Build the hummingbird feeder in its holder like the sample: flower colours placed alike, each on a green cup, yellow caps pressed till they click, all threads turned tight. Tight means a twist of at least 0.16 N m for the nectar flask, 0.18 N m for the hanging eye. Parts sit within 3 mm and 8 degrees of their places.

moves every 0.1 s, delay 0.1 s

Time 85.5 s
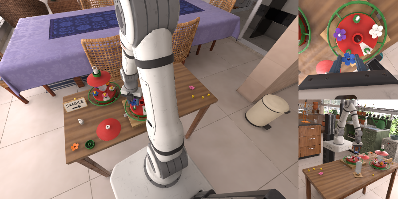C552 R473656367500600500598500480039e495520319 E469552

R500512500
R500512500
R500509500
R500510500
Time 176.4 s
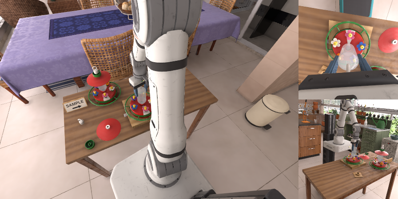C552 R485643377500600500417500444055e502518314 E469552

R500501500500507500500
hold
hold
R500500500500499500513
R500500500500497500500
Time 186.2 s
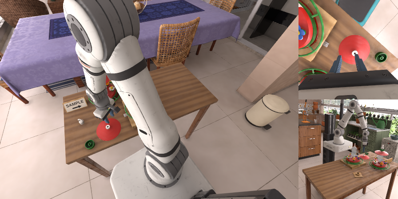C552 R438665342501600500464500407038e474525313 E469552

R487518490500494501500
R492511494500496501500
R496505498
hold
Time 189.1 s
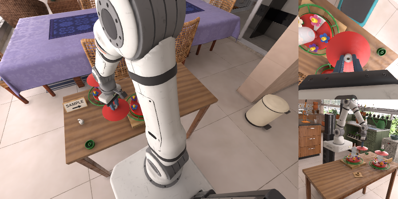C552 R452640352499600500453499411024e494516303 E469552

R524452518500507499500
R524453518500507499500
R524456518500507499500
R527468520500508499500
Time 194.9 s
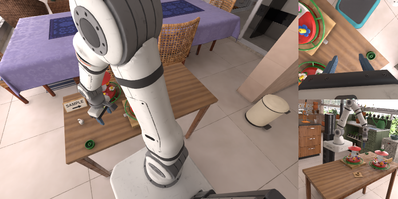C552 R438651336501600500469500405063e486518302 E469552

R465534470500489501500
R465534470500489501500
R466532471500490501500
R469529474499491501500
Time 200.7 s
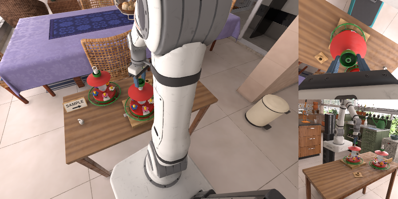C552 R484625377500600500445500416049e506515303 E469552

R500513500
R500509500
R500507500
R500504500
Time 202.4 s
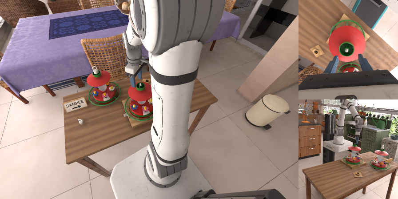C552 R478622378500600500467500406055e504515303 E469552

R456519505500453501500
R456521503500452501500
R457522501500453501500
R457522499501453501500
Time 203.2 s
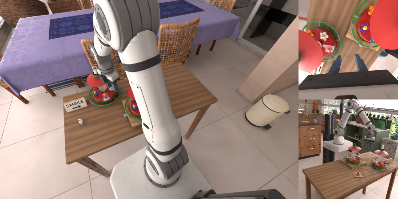C552 R442638379501600500586499449042e485523319 E469552

R460521488500453501500
R461521486501453501500
R461521485501452501500
R462521483500452500500
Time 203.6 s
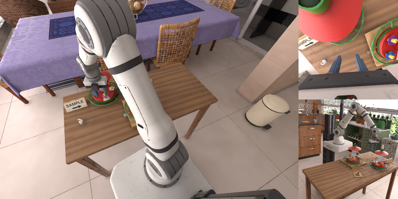C552 R424648374500600500599500516042e474529322 E469552

R462521481500453500500
R463522478500453500500
R464521476500453501500
R464521475500453501500
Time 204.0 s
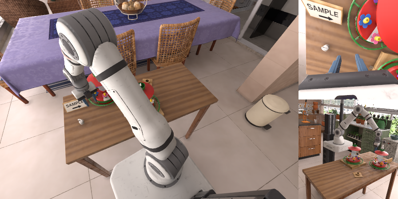C552 R408657366501600500565500576042e462535323 E469552

R465521474500454501500
R470520476500460501500
R476518479500467500500
R484514486501478500500
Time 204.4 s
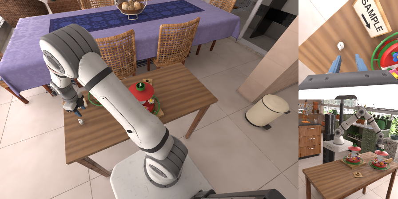C552 R394666355500600499506501600042e451542320 E469552

R491510491500487501500
R496504496500495501500
hold
R500500500500500500500
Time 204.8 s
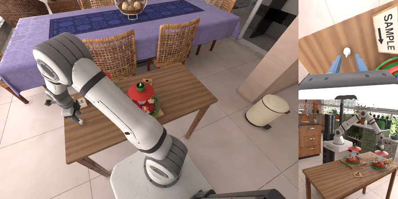C552 R389670351500600500483500598042e447545319 E469552

hold
hold
R500507499
R500514497
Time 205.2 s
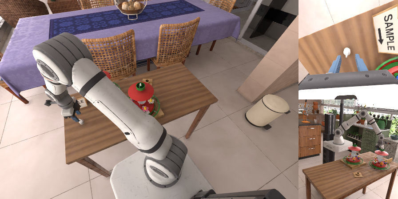C552 R389671351500600500483500598042e447545319 E469552

R500518497
R500517498
R501519499
R500520500
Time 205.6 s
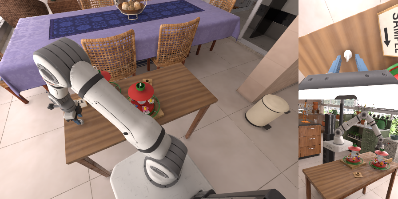C552 R389678350500600500483500598042e444549320 E469552

R500517500
R500511500500500500460
R500505500500500500460
R500502500500500500460
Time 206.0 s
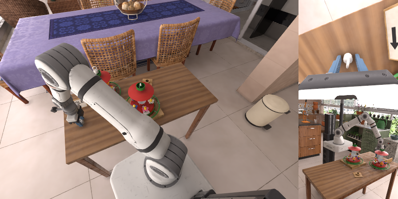C552 R389684350500600500483501598039e441553322 E469552

R500500500500500500465
hold
hold
R501498500
R503492500500499500500
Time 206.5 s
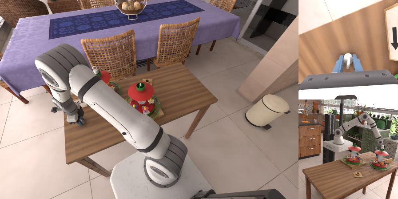C552 R389685350500600499483501598025e441553322 E469552

R507485501500497500500
R518476505500493500500
R531470509500489500500
R540467511500487500500
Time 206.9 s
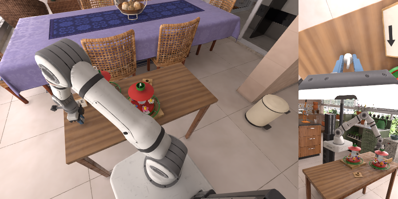C552 R393679351500600500478500597025e445548321 E469552

R544467511500485500500
R545467512500484500500
R545467512501484499500
R545467512501484499500
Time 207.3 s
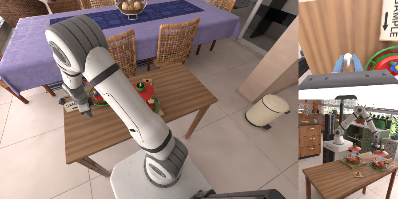C552 R411665356499600499457500590025e460535320 E469552

R545466512500484499500
R545466513500484499500
R545467513500484500500
R545467512500484500500
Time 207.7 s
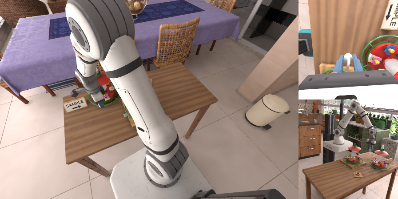C552 R429651361500600500437500578025e477525316 E469552

R545467512500485499500
R544466512501485499500
R545467512501484499500
R545466513500484499500
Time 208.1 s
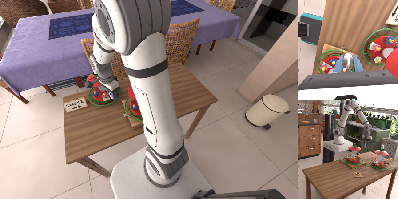C552 R448637366499600500421500562025e492518309 E469552

R545467513500484499500
R545468513500484499500
R545469513500484499500
R542474513500485499500
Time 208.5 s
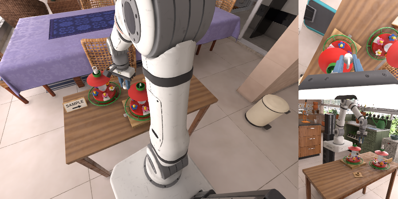C552 R468623372500600500409500542025e503514301 E469552

R536481511501487499500
R526488508501491500500
R516492505500494500500
R508497503
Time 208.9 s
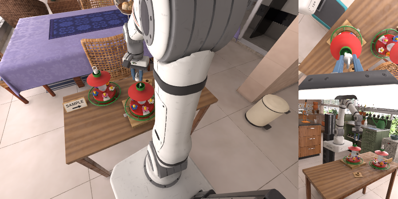C552 R483614376499600500403499524025e507513296 E469552

R502499501
R500500500
hold
R500501500
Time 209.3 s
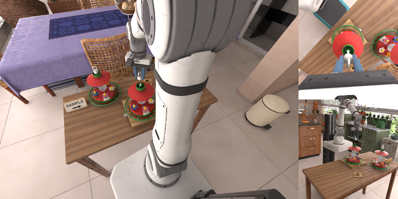C552 R485613377500600500402500522025e508513296 E469552

R500508500
R500515500
R500519501
R501518501
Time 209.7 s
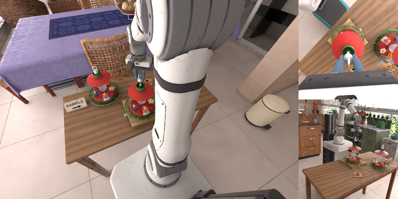C552 R485618377500600499402500522025e507514298 E469552

R501514500
R500510500
R500508500
R500509500
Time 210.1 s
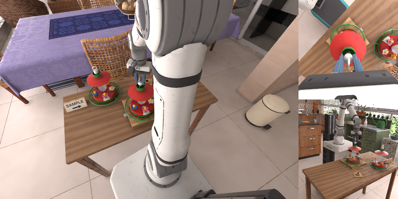C552 R485623377500600500402500522025e506514301 E469552

R500506500
R500502500
hold
hold
R500501500500512500500
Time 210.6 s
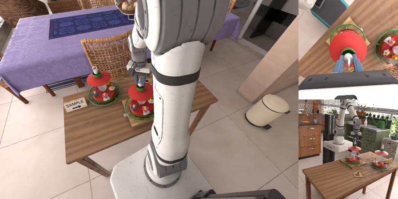C552 R485625377500600499402500522025e506514302 E469552

R500501500500526500500
R500501500500541500500
R500501500500552500500
R500501500500558500500
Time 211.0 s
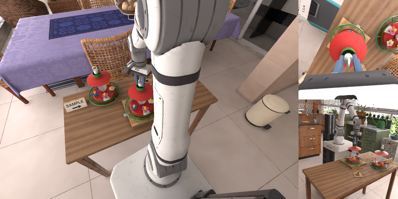C552 R485625377500600500415500553025e506514302 E469552

R500501500500559500500
R500501500500559501500
R500501500500559501500
R500501500499559501500
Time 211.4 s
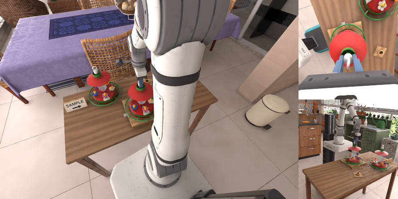C552 R485625377500600500483500599025e506514302 E469552

R500501500499559501500
R500501500499560501500
R500501500499560500500
R500501500499559501500
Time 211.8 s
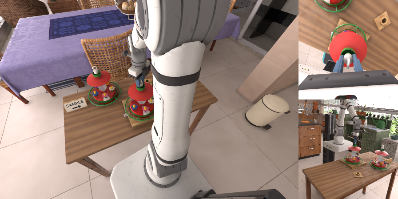C552 R485625377500600500564500577025e506514302 E469552

R500501500499559501500
R500501500499559501500
R500501500499559501500
R500501500500560501500
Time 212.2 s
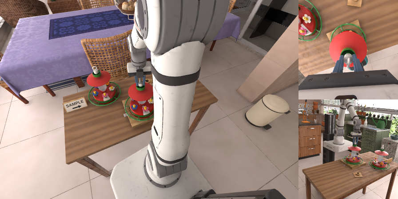C552 R485625377501600500600499502025e506514302 E469552

R500501500500560501500
R500501500500559502500
R500501500500559502500
R499501500500559501500
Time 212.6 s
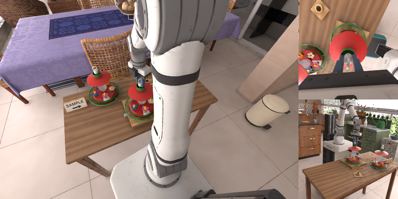C552 R485625377501600500567499426025e506514302 E469552

R499501500500559501500
R500501500500560501500
R500501500500560501500
R500501500500559501500
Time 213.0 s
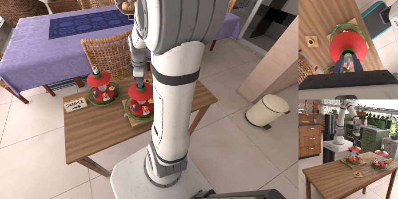C552 R485625377500600499487499401025e506514302 E469552

R500501500500557500500
R500501500500547500500
R500501500500535500500
R500501500500519500500
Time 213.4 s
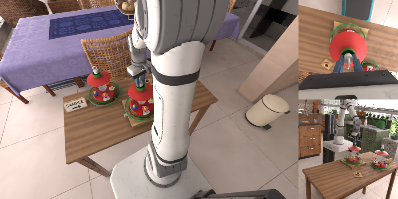C552 R485625377500600500421500439025e506514302 E469552

R500501500500507500500
hold
hold
R500501500500500500512
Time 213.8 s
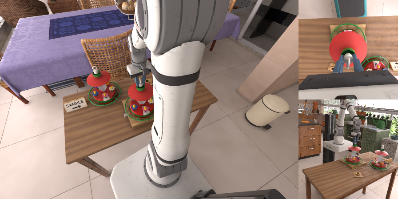C552 R485625377500600500411500453025e506514302 E469552

R500501500500498500500
R500500500500487500500
R500499500500475500500
R500498500500459500500
R500499500500447500500
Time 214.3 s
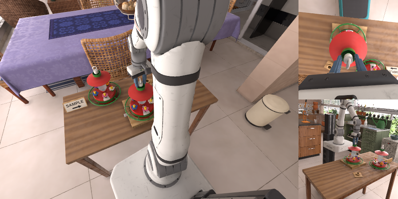C552 R485625377500600500421500438037e506514302 E469552

R500500500501441500500
R500500500501440500500
R500499500500439500500
R500499500500439500500
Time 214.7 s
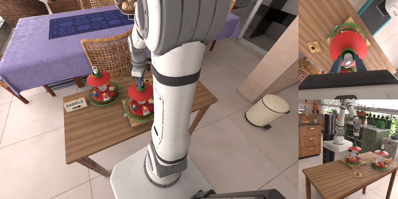C552 R485625377500600500492500400037e506514302 E469552

R500500500500440500500
R500500500500440500500
R500500500501440500500
R500500500501439500500
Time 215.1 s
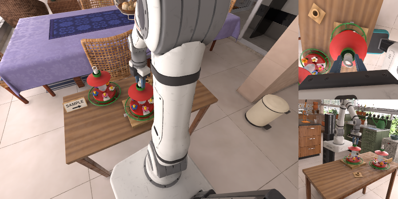C552 R485625377500600500572500431037e506514302 E469552

R500500500501439499500
R500500500500440499500
R500500500500440499500
R500500500500440500500
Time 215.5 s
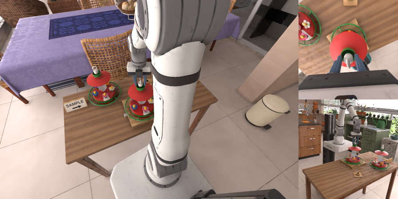C552 R485625377500600500599500512037e506514302 E469552

R500500500500439500500
R500500500501439500500
R500500500501440500500
R500500499500440500500
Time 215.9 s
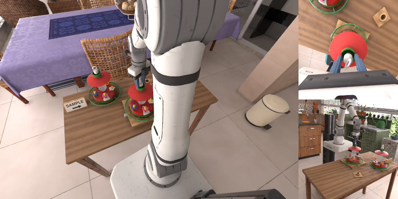C552 R485625377500600500553500585037e506514302 E469552

R500500500500440499500
R500500500501440500500
R500499500501439500500
R501499500501439500500
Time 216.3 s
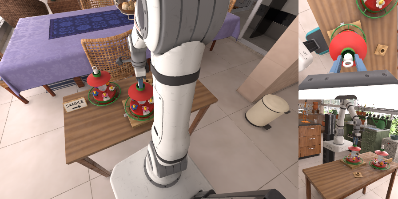C552 R485625377500600500468500595037e506514302 E469552

R500500500501440500500
R500500500500442500500
R500500500500452499500
R500500500501465500500
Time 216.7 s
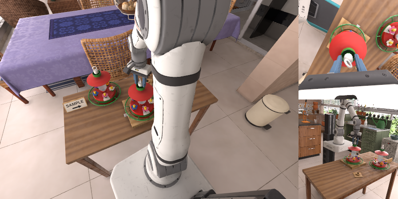C552 R485625377500600500407500536037e506514302 E469552

R500500500500481500500
R500499500500493500500
R500500500
hold
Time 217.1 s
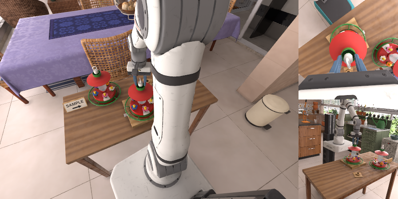C552 R485625377500600500400500503037e506514302 E469552

R500500500500501500483
hold
hold
hold
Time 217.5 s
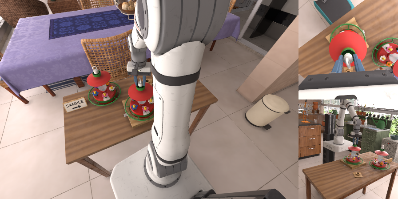C552 R485625377500600500400500504027e506514302 E469552

R500500500500502500500
R500500500500512500493
R500500500500525500500
R500500500500541500504
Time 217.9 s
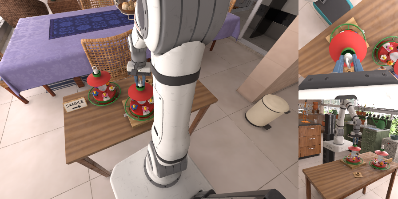C552 R485625377500600500401500511026e506514302 E469552

R500500500499554500500
R500500500499559500500
R500500500499560500500
R500500500500561500500
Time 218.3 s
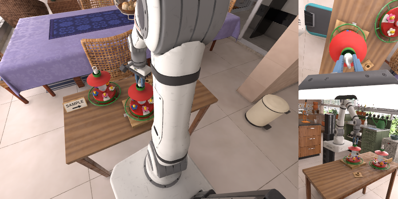C552 R485625377500600500441500580026e506514302 E469552

R500500500499561501500
R500500500499560501500
R500500500499560500500
R500500500499561500500
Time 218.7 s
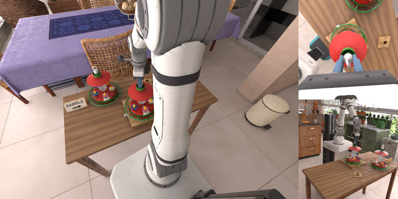C552 R485625377500600500514500599026e506514302 E469552

R500500500499561501500
R500500500499560501500
R500500500499560501500
R500500499499561501500
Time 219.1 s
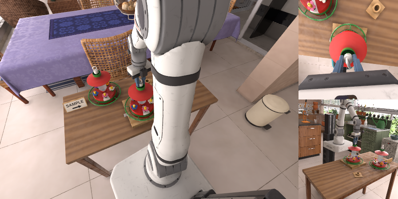C552 R485625377501600500591499542026e506514302 E469552

R500500499499561501500
R499500500500560501500
R499500500500560501500
R500500500500561501500
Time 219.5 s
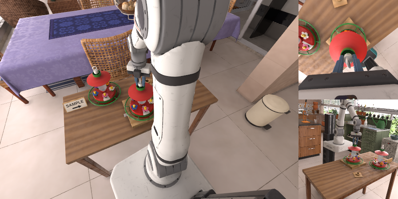C552 R485625377501600500594499467026e506514302 E469552

R500500500500561501500
R500500501500561501500
R500500501500560501500
R500500500500560501500
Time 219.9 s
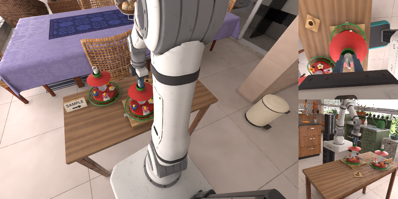C552 R485625377501600499533499406026e506514302 E469552

R500500500501560500500
R500500500500561500500
R500500500500559500500
R500500500500548500500
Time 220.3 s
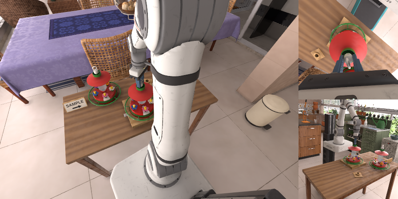C552 R485625377500600499448500415026e506514302 E469552

R500500500500535500500
R500500500500519500500
hold
hold
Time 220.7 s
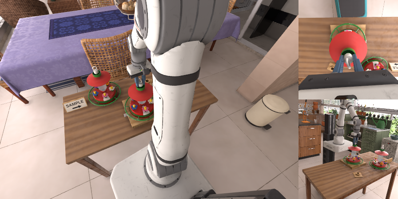C552 R485625377500600500412500453026e506514302 E469552

R500500500500500500512
R500500500500498500500
R500500500500488500500
R500499500500475500500
